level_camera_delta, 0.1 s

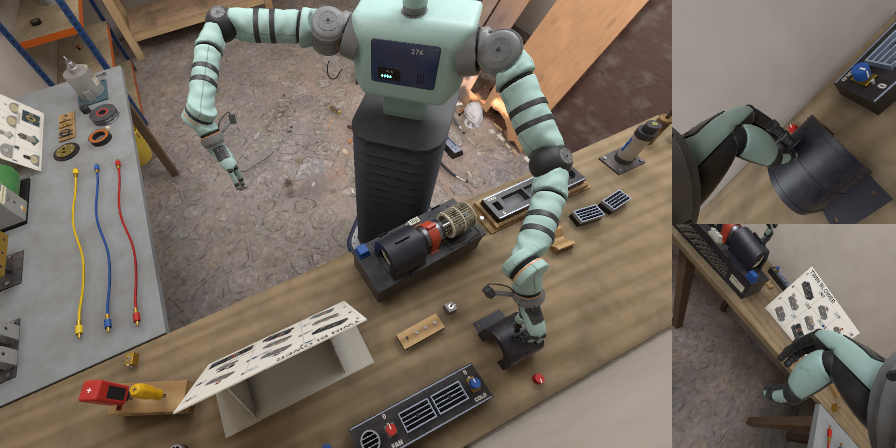R -352 752 657, 0 100 0, 49 0 -87, 39, tips 13 13 104, 17 65 106, 3 65 106. L 383 883 227, -1 100 0, -42 0 91, 3, tips 13 -31 105, 18 -46 105, 3 -47 105. Base. Camera 992, -7 84 54, 100 8 0

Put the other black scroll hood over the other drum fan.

R500500500500500500501t500500500i500500500m500500500 L500495500500500500497t501486495i499506497m500503498 B500500500
